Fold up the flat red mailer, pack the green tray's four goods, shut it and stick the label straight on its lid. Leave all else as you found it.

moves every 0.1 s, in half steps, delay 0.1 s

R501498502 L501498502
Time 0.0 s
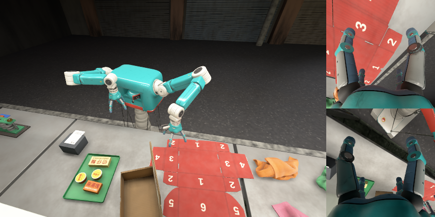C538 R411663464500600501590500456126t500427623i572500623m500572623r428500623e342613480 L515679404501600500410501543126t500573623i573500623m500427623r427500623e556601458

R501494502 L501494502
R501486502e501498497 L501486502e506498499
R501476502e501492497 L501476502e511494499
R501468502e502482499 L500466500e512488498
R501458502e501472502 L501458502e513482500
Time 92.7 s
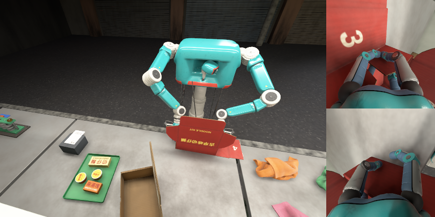C538 R517703416489584448582538543027t500496621i534500622m500536622r476500622e479602458 L586701403479572434557453432001t500507622i507500623m500492623r493500624e660628436

R494506501t500521482i466500483m500465484r536500476 L507434521t500501500i501500500m500499500r499500500
R498502501t500523479i466500480m500465481r541500469 L512422532t500502500i502500500m500498500r498500500
R497500499t500521481i480500487m500471484r541500468 L517414541502496504500t500503500i502500499m500497500r498500499
R500498500i490500496r539500470 L526420545502492508500t500504499i502500498m500496499r499500498
R502498499m500473485 L550452553504478520500t500512500i511500499m500488500r488500498e558494519
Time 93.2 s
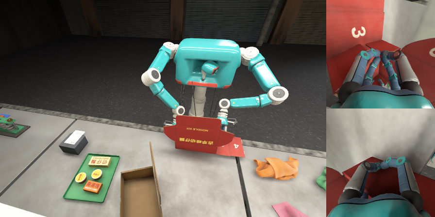C538 R517703416490584447582537544011t500499619i509500612m500524619r479500622e478602459 L589682410480572433559455433007t500510623i511500623m500490623r489500624e666621434

Ri490500495 L577484559505464536500t500520500i519500500m500480500r480500499e582514547
L591502561506458542500t500525501i526500501m500474501r474500500
Ri489500493m500475486r538499470 L589512557507456544500t500527500i528500500m500472500r472500500
L574532549507456544500t500527500i529500500m500471500r472500500
L557550540507456544500t500525500i527500500m500474500r474500500
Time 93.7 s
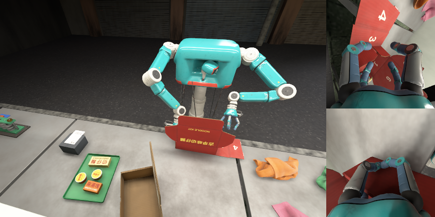C538 R517703416488584447582538543011t500499620i508500614m500523619r479500622e479602458 L610681425479569431589484457067t500541623i539500623m500461623r461500624e687624447

Rm499475486r538499470 L545566533507456544500t500516500
Rm499475486r538499470 L537574528507454544500r490500499
Rm499475486r538498470 L535576527507454544500e514540569
Rm499475486r538498470 L535576527507456544500e510534565
Rm499475486r538498470 L535576527507456544500e506532567
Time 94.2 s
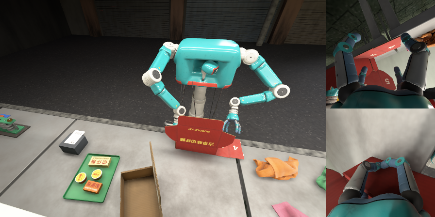C538 R517703416488584447582538543011t500499620i508500614m500523619r479500622e479602458 L621700434481566427597525498109t500561623i561500624m500439624r439500623e697634468

Rm499475486r538498470 L534576525507458544500e501534565
R500498500m499475486r538498469 L525578516502466538500e489536556
Rm499475486r538497469 L514576506497474529500e475538543
Rm499475485r538497469 L501556486493486517500
Rt499518486i496500498m499482491r533496477 L491536466492496506500
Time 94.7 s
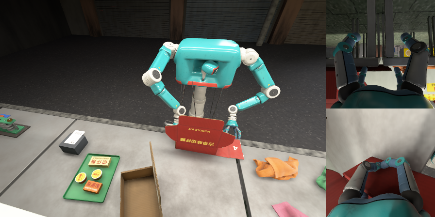C538 R517703416488584447582539542011t500499620i508500614m500523620r479500622e479602458 L628721437483561423579555526109t500561623i562500624m500439624r438500623e695644484

Rt499517487i497500498m499483492r533496478 L487516450494500501500
Rt499520484i493500495m499479489r536496473 L489498449496500500500
Rt499522480i489500492m499475485r538496469 L496474466
Rt499522481m498475486r538496469 L502452487501502497500
Rt499522481m498475486r538496469 L504436495503510485500e532464470
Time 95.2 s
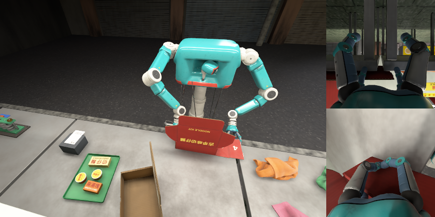C538 R517703416488584447582539543011t500499620i509500614m500523620r479500622e479602458 L626721427483557420578557524109t500561623i562500624m500439624r438500623e690647481

Rt499522481m498475485r538496469 L502428492506520472500e531452452
Rt499522481i490500493m498475485r538495469 L496422488509530461500m500498499e526442439
Rt499522481m498475485r538495469 L488418486513538457500e518434427
Rt499522481m498475485r537495469 L478418484515544456500e506430418
Rt499522481m498475485r537495469 L471418484518546457500m500494498e494428412
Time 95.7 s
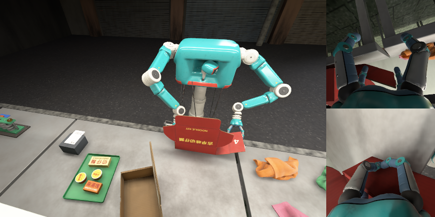C538 R517703416489584447582537542011t500498620i508500614m500523620r480500621e479602459 L625701424483569430596529506105t500562623i562500624m500443624r438500623e698633468

Rt499522481m498475485r537494469 L464428483520548460500m500493498
Rt499522481m498475485r537494469 L457440480522550464500m500493498
Rt499522481m498475485r537494469 L452446478523550467500m500494499
Rt499522481m498475485r537494469 L451452476523552470500m500494499
Rt499522481m498475485r537494469 L450464474524554473500
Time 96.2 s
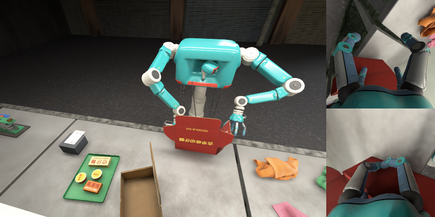C538 R517703416489584447583537542011t500498620i508500614m500523620r480500621e479602459 L615685419483586452593497463111t500562623i562500624m500438623r438500623e692614445

Rt499522481m498475485r538494469 L451476472529554478500
Rt499522481m498475485r538494468 L453486471533554485500m500498499
Rt499522481m498475485r538493468 L454494468534550491500
Rt499522481m498476485r538493468 L448498471530542500500m500499500
Rt499522481m498476485r538493468 L444500475523534508500m500499500
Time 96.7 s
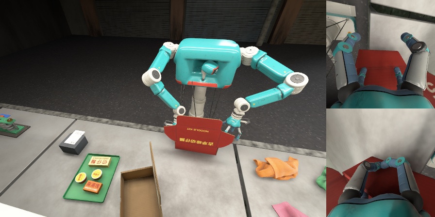C538 R517703416489584447582538542011t500498620i508500614m500523620r480500621e479602459 L602681411482597486564501423112t500562623i562500624m500437623r438500623e677599430

Rt499522481m498476486r538493468 L441508483514520513500
Rt499522481m498476486r537493469 L438516490506506515500
Rm498476486r537493469 L442532492501498515500m500489499
Rt499523480m498478487r536492469 L449540493499494514500m500483498
Rt499524480m498480488r537492469 L476532497m500486498
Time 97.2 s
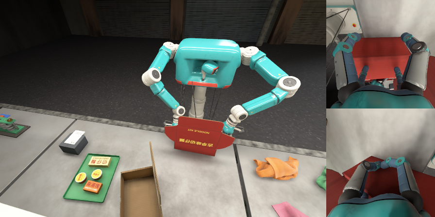C538 R516703416488584447582538542010t500497621i508500614m500520619r480500621e479602459 L588686407470595498552515416108t500562623i562500624m500441623r438500623e667603427

Rt499524480m499480488r537491469 L495514503
Rm499480488r537491469
Rm499480488r537491469 Lm500501500
Rm499480488r537491469 Lm500503501
Rm499481489r537490469 Lm500504501
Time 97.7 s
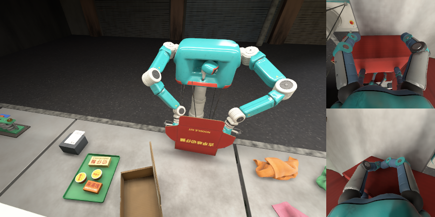C538 R517703416488584447582539543010t500497621i508500614m500520619r480500621e479602458 L586689406468595497553515417117t500562623i562500624m500431621r438500623e665607427

Rm499481489r537490469 Lm500506501
Rm499481489r537490469 Lm500507502
Rm499481489r537490468 Lm500508502
Rm499481489r537489468 Lm500508502
Rm499482489r537489468 Lm500509502
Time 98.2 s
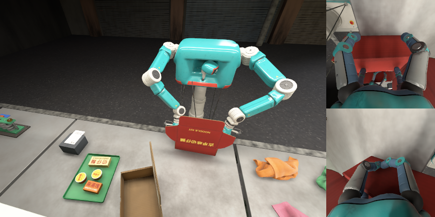C538 R517703416488584447582539543010t500497621i508500614m500521619r480500621e479602458 L586689407468595497553515417115t500562623i562500624m500434622r438500623e665607427

Rm499482489r537489468 Lm500509502
Rt500524479m499482490r537488468 Lm500509502
Rm499482490r537488468
Rm499482490r537488468 Lm500507501
Rm499483490r537488468 L500498500r501500500
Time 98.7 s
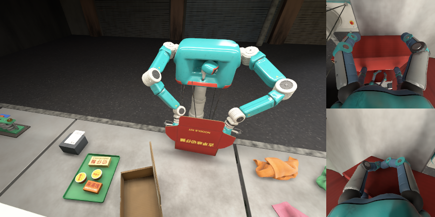C538 R517703416488584447582538543010t500497621i508500614m500521619r481500621e479602458 L586689407468595497553515417110t500562623i562500624m500438623r438500623e665607427

Rm499483490r537488468 L493502499498500501500t500496500i496500500m500506500r505500500
Rm499483490r537488468 L480508497496500500500t500495500
Rm499483490r537488468 L477508499494500501500m500505500r506500500
Rm499483490r537488468 L482504500494498501500t500497500i496500500m500505500r506500500
Rm499483490r537488468 L490504498494498501500i496500500m500506500r506500500
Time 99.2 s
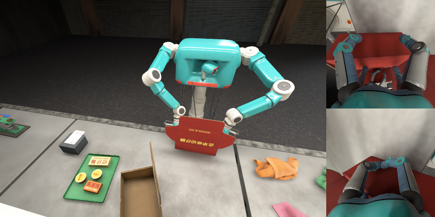C538 R517703416488584447582538543010t500497621i508500614m500521619r481500621e479602458 L582690406467594494553513416101t500557623i558500623m500442623r444500623e662608427

Rm499483490r537488468 L490504498493498499500t500498500i496500500r506500500
Rm499483490r536488468 L490504498492498498500t500497500i496500500m500506501r506500500
Rm499483490r536488468 L491502500492498498500t500497500i496500500m500507501r506500500
Rm499483490r536488468 L495504498489498497500t500497500i496500500r505500500
Rm499483490r536488468 L496506497487496493500t500497500i496500500r505500500e485500497
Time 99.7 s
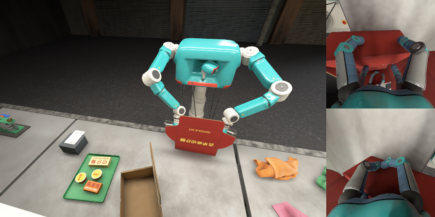C538 R517703416488584447582538543010t500497621i508500614m500521619r481500621e479602458 L580691405468594488554508416093t500553623i552500623m500446623r453500623e660610427

Rm499483491r536488469 L497506499486496491500t500496500i496500500m500505500r505500500
Rm499483491r536488469 L496506497486498491500t500496500i501500500m500505500r505500500
Rm499483491r536488469 L498508496486498491500t500496500i501500500m500505500r505500500
Rm499483491r536488469 L500506496485496492500t500497500m500506500r505500500
Rm499483491r536488469 L500506496484498491500t500497500r505500500
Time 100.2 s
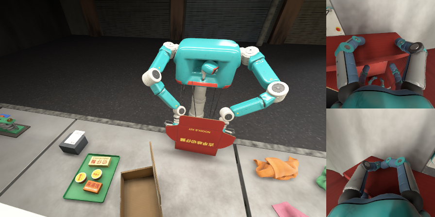C538 R517703416488584447582538543010t500497621i508500614m500521619r481500621e479602458 L579694404476594476557494418085t500548623i551500623m500449623r459500623e656610426

Rm499483491r536488469 L502508495484498491500t500496500r505500500
Rm499483491r536488469 L502508495484498491500t500496500m500506500r505500500
Rm499483491r536488469 L503508496485498492500t500495500r505500500
Rm499483491r536488469 L503506496486498494500t500495500r505500500
Rm499483491r536488469 L503506496487498493500t500495500m500506501r505500500
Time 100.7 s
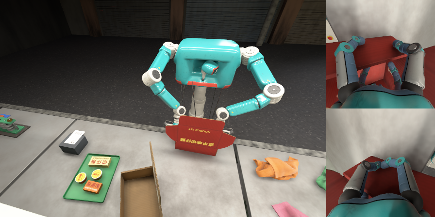C538 R517703416488584447582538543010t500497621i508500614m500521619r481500621e479602458 L579696402483591463557478421076t500542623i551500623m500452623r466500623e652613427

Rm499483491r536488469 L504506495487500493500t500495500r505500500
Rm499483491r536488469 L504506495488500495500t500495500r505500500
Rm499483491r536488469 L505504497488500495500t500495500m500505500r505500500
Rm499483491r536488469 L504504498486500496500t500495500r505500500
Rm499483491r536488469 L505502497489500497500t500495500m500505500r505500500
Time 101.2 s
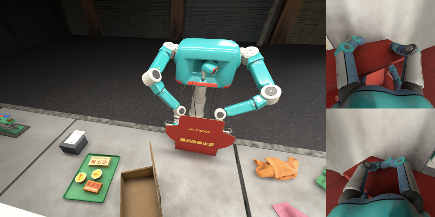C538 R517703416488584447582538543010t500497621i508500614m500521619r481500621e479602458 L580698401488587453556467424066t500535623i551500623m500455623r473500623e650616427

Rt500524478m499483491r536488469 L506502499495500498500t500497500m500500499r505500500
Rm499483491r536488469 L508500498497500499500t500499500i499500500m500501500r501500500
Rm499483491r536488469 L511500499497500499500t500486495i478500497m500522495r519500491
Rm499483491r536488469 L511500499t500477490i463500492m500535489r531500482
Rm499483491r536488469 L511500499497498499500i467500492m500532489r530500482
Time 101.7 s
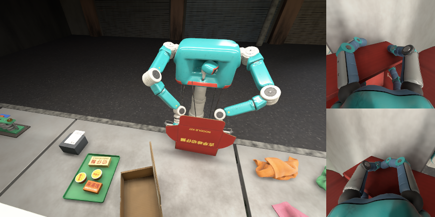C538 R518703416488584447582538543010t500497620i508500614m500521619r480500621e480602458 L582698400488585449555463426046t500526622i541500623m500466622r480500622e650617428

Rm499483491r537488469 L509500500t500479491i475500491m500522491r530500483
Rm499483491r537488469 L511502499497500499500t500478490i487500495r530500481
Rm499483491r537488469 L511502499i486500495m500521491r532500480
Rm499483491r536488469 Lt500478488i486500494m499521490r532500478
Rm499483491r537488469 Lt500478488i486501494m499520490r532501477
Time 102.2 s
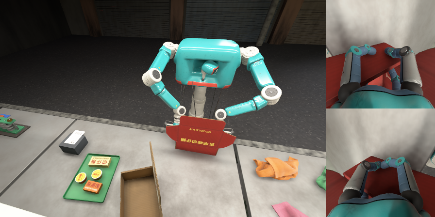C538 R518703416489584447582538543010t500497620i508500614m500521619r480500621e480602458 L583698400487584447556462426028t500521621i522500619m500479619r484500621e652617428

Rm499483491r537488469 Lt500478487i486501493m499518490r532501476
Rm499483491r537488469 Li485501493m499517491r532501476
Rm499483491r537488469 Lt500478487i483501491m499514493r532501476
Rr537488468 Lt500477487i484502491m499512495r532501476
Rr537488468 L505504504t500480489i486502493m498509496r529502479
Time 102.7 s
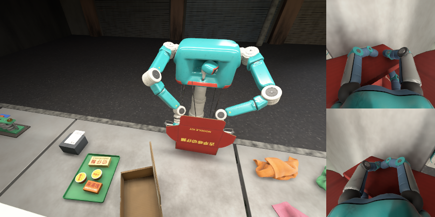C538 R518703416489584447582538544010t500497620i508500614m500520619r480500621e479602458 L584698399488584447556461427012t500515619i517500617m500489615r491500619e652617428

Rr537488468 L509510504t500485492i494503497m498501500r523503486
Rr537488468 L514518504502498499500t500490495i501503500m498495503r517503491
Rr537488468 L521524505t500493497i506504502m498490505r512504494
Rr537488468 L523528506t500495498i510504503m498488505r510504495
Rr537488468 L523528501501496497500t500498499i510500503m498491503r510504495
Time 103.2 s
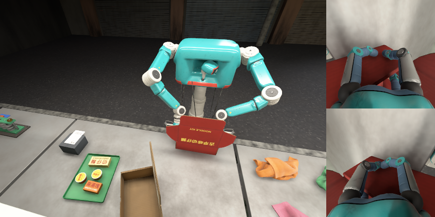C538 R518703416490584447582538544010t500497620i508500614m500520619r480500621e479602458 L585700400487584447556462426017t500513620i519500618m500483619r488500622e653618429

Rr537488468 L521526498t500500501i508500502m500497500r510503495
Rr537488468 L523526497t499502502i506500502m500499500r511502496
Rr537488468 L522526495m500499500r512500496
Rr537488468 Lt500502501i503500501m500498501r512500496
Rr537488468 Li503500500
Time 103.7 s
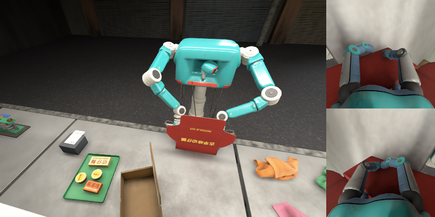C538 R518703416490584447582538544010t500497620i508500614m500520619r480500621e480602458 L586703400487584448556463426022t500514621i529500621m500478621r483500624e654619430

Rr537488468 Lm500498500r512500495
Rr537488468 Lt500501500i502500500m500498500
R502498499500500500500r537488468 L502498499500500500500
Rr537488468
Rr537488469
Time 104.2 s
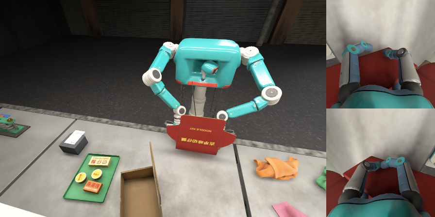C538 R518703416490585448581537545010t500497620i508500614m500521619r480500621e480602458 L586703400487586450555464425027t500515621i532500622m500475621r484500624e654619429

Rr537488469 Lr510500496
Rr537488469
Rt500525478r537488469 L503502501
Rr537488469 Lr509500496
Rr537488469 L511510499495496498500
Rr537488469 L519520497492494498500
Rr537488469 L521522498
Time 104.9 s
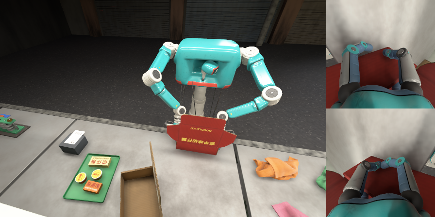C538 R518703416490585448581537545010t500497621i508500614m500521619r480500621e480602458 L586703400486585448555463425027t500515621i532500622m500475621r484500624e654619430

Rr537488469
Rr537488469 Lr510500496
Rr537488469 L519520497494494497500
Rm499484491r537488469
Rr537488469
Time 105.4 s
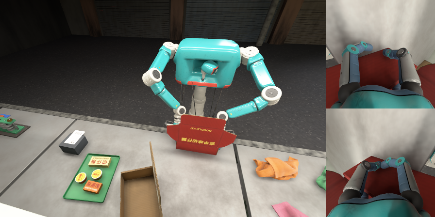C538 R518703416490585448581537545010t500497621i508500614m500521619r480500621e480602458 L586703400487585449556463426027t500515621i532500622m500475621r482500624e654619430

Rr537488469
Rr537488469
Rr537488469
Rr537488469
Rr537488469
Rr537488469
Rr537488469
Rr537488469
Rr537488469
Rr537488469
Rr537488469
Rr537488469
Rt500523479i492500495m500486493r535487471 Lt500499500i499500500m500501500r513500495
Rt500520483i497500498m499492496r531486476 L517518498t500494497i491500498m500509497r520500490
R498498501t500518486i500500501m499495498r528487480 L514514497t500489494i483500494m500517493r528500484
Rt500517488i502500502m499497499r526487483 L512512498t500490494i483500494m500516493r529500483
R498496501t500515489i503500502m499498499r524488484 L509506500i489500496
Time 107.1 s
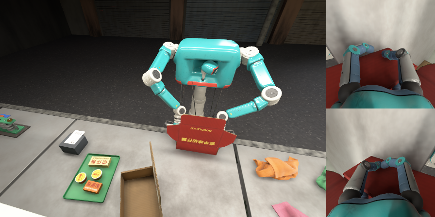C538 R518703416490585448581537545011t500497620i509500614m500521619r480500621e480602458 L586703400487585449556464426016t500510619i525500620m500481619r484500624e654619430

R497478504t500515490i504500502m499499500r523488486 L508486502t500495497i496500499
R495458507t500514490r522488486 L502462504i500500501m500509496r526500484
R487438518i503500501m499499499r522488487 L493438513
R478426532t500513491m499499499r521489488 L485428528496496497500
R472422542i502500500m499499499r521489488 L480424535
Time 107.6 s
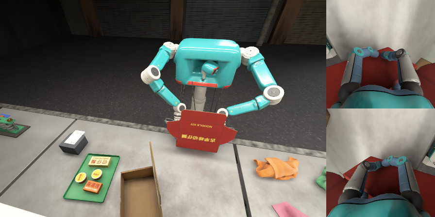C538 R518696418490585448581537545012t500497621i513500617m500523620r479500621e477596458 L585696402487584447556462426013t500509618i515500617m500483619r485500623e655616428

R471422547500504500500r521489488 L478424539
R470422550m499499499r521489488e462436518 L478424543
R470422550m499499500r521489489 L478424543
R472428545t500512492i501500501m499499500r521489489 L479432538498496496500
R475440538500504500500m499499500r521489489 L483444532
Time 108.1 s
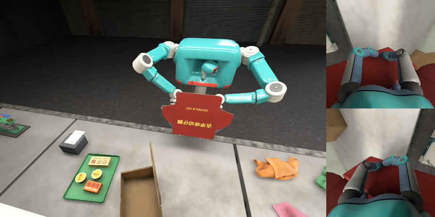C538 R512678428490585448582537544013t500497621i515500617m500523620r479500622e466579463 L579678412486583447556462426012t500509618i515500617m500484619r485500623e652609425

R484462525r521489489 L491464518500496496500
Rm499498499r521489489 L501486506
Rm499498499r520489488
Rt500513491m499498499r520489488
Rm499499500r520489489
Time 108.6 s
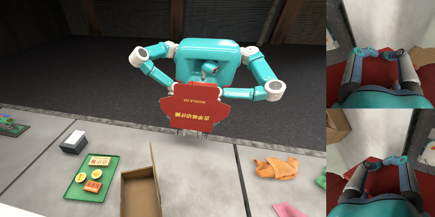C538 R508668435489585448582537544013t500497621i516500618m500523620r479500622e461573466 L575668418486583447555462426012t500509618i515500617m500484619r485500623e649606424

Rt500512492m499499500r520489489 B500500496
Rm499499500r520489489 B500500490
Rm499498499r520489489 B500500480
R496494505t500513491m499498499r520489489 L503498501 B500499471
Rm499498499r520489489 B500498463
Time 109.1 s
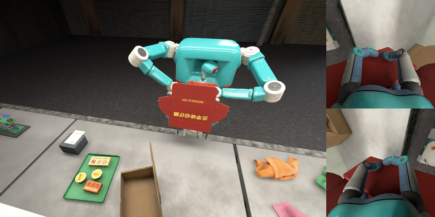C538 R506668437487585448583537541013t500497621i516500618m500523620r479500621e460573469 L572668418484583447552462424012t500509618i515500617m500484619r485500623e647606422

Rt500512492m499499499r520489489 Lr525501485 B500497457
R496498502m499499499r520489489 Lr525501485 B500496451
Rm499499499r520489489 Lr525501485 B500495444
R495496503m499498500r520489490 L503498496m501508496r525501485 B500493438
Rm499498500r520489490 Lm501508496r525501485 B500491434
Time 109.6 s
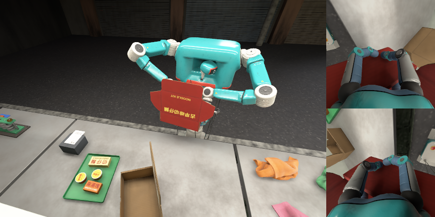C538 R493668451478585451589537525013t500497621i516500618m500524620r479500621e454573489 L554668420474583451538462416012t500509618i515500617m500484619r485500623e630607411

Rt500513491m499498499r520489489 L503498496498496496500m501508496r525502485 B500488431
Rm499498499r520489489 Lm501508496r525502485 B501486427
Rm499498499r520489489 Lm501508496r525502485 B502484423
Rt500512492m499498500r520489489 Lm501508496r525502485 B502482421
R497496504m499498500r520489489 Lm501508496r525502485 B503479421
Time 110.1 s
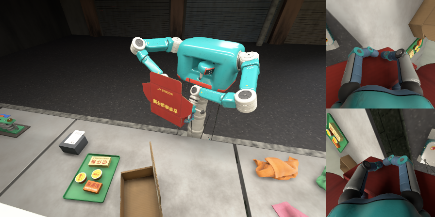C538 R479668476466585459593537499013t500497621i516500618m500524620r479500621e452573522 L529668429462583460513462409012t500509618i515500617m500484619r485500623e600606400

R497496504m499498499r520489489 L503500496m501508496r525502485 B504476421
Rt500513491m499498499r520489489 Lt500494496r525502484 B504473427
Rt500512491m499498499r520489489 Lr525502484 B504471435
Rm499498499r520489489 L503498494m501508496r525502485 B503469433
Rt500512492m499498499r520489489 Lm501508496r525502485 B503466437
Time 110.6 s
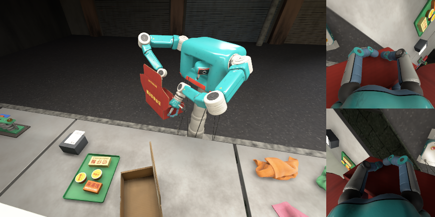C538 R470668503455585471589537473013t500497621i516500618m500524620r479500621e459573559 L505668444452583472486462409012t500509618i515500617m500484619r485500623e562607396

Rm499498499r520489489 Lm501508496r525502485 B502464442
Rm499498499r520489489 Lm501508496r525502485 B502461447
Rm499498499r520489489 Lm501508496r525502485 B502459456
Rm499498499r520489489 Lm501508496r525502485 B502457463
Rm499498499r520489489 Lm501508496r525502485 B501455471
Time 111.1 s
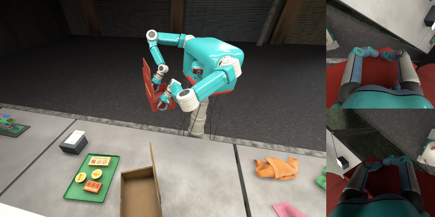C538 R469668532449585485577537448013t500497621i516500618m500524620r479500621e474573586 L486668465446583488460462417012t500509618i515500617m500484619r485500623e528606402

Rm499498499r520489489 Lm501508496r525502485 B500453479
Rm499498499r520489489 Lm501508496r525503485 B499451482
Rm499498499r520489489 Lm501508496r525503485 B499450483
Rm499498499r520489489 Lm501508496r525503485 B498449488
Rm498498500r520489490 L500498496m501508496r525503485 B498448499
